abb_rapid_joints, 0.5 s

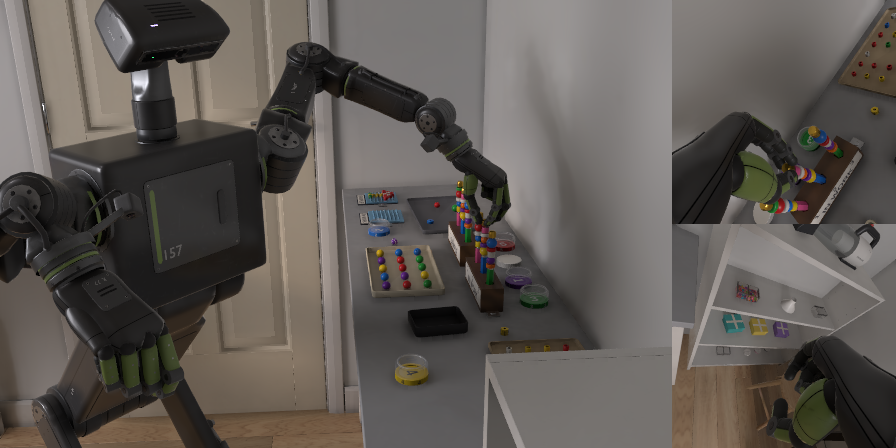R joints 80 80 -55 132 81 -82 43, 389 -285 239, 0 1 -100, 99 16 1, 13, tips 17 27 106, 18 67 107, 7 44 74, -10 40 66, -21 39 60. L joints 56 132 -74 118 98 -35 11, 247 575 164, 0 1 -100, -94 -34 0, 4, tips 15 -37 124, 23 -54 125, 6 -59 125, -10 -41 58, -21 -40 53. Torso joints 373. Base. Camera 1013 -620 660, -66 67 -34, 72 69 -4
T_ROB_R: MoveAbsJ [80.2,80.1,-55.2,131.9,80.8,-81.9,42.5], vmax, fine, tool0;
T_ROB_R: g_MoveTo 12.9;
T_ROB_R: Set_thumb [17.2,27.2,106.5];
T_ROB_R: Set_index [17.5,66.6,107.5];
T_ROB_R: Set_middle [6.6,43.7,74.1];
T_ROB_R: Set_ring [-9.6,40.0,65.9];
T_ROB_R: Set_little [-21.4,38.5,59.9];
T_ROB_L: MoveAbsJ [56.1,132.5,-73.6,118.1,97.9,-34.8,11.2], vmax, fine, tool0;
T_ROB_L: g_MoveTo 4.1;
T_ROB_L: Set_thumb [15.2,-37.4,123.9];
T_ROB_L: Set_index [23.3,-54.4,124.9];
T_ROB_L: Set_middle [6.2,-58.7,124.8];
T_ROB_L: Set_ring [-9.8,-41.1,58.1];
T_ROB_L: Set_little [-21.3,-40.0,52.9];
Set_torso [373.2];
Set_base [0.0,0.0,0.0];

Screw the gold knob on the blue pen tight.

T_ROB_R: MoveAbsJ [80.2,80.1,-55.3,132.0,80.7,-81.9,42.6], vmax, fine, tool0;
T_ROB_R: g_MoveTo 13.1;
T_ROB_R: Set_thumb [17.1,26.6,106.4];
T_ROB_R: Set_index [17.5,66.6,107.4];
T_ROB_R: Set_middle [6.6,43.8,73.6];
T_ROB_R: Set_ring [-9.6,40.6,65.4];
T_ROB_R: Set_little [-21.3,38.6,59.9];
T_ROB_L: MoveAbsJ [77.9,120.9,-80.3,98.0,125.1,-65.2,-55.8], vmax, fine, tool0;
T_ROB_L: g_MoveTo 0.0;
T_ROB_L: Set_thumb [16.2,-50.2,119.9];
T_ROB_L: Set_index [22.4,-47.6,123.1];
T_ROB_L: Set_middle [5.3,-51.7,121.8];
T_ROB_L: Set_ring [-9.8,-42.3,55.6];
T_ROB_L: Set_little [-21.3,-40.8,51.4];
Set_base [-0.1,0.1,0.0];
